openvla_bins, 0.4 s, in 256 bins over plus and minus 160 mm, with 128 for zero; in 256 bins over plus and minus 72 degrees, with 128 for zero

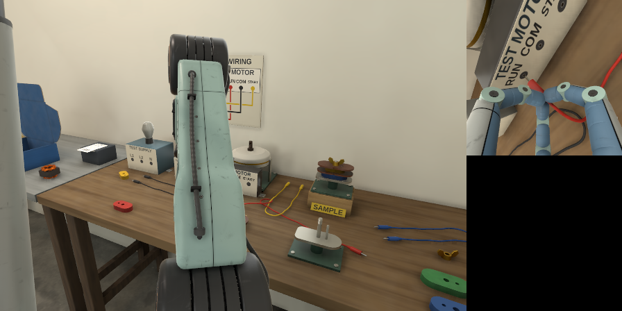R -61 102 999, 28 51 81, -32 85 -42, 1, tips 0 -8 129, 9 3 133, -9 2 133. Base. Camera 489, 1 -94 -34

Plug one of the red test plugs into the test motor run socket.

129 128 133 128 127 128 0 128 128 128 128 128 128 128 128 128 128 128 128
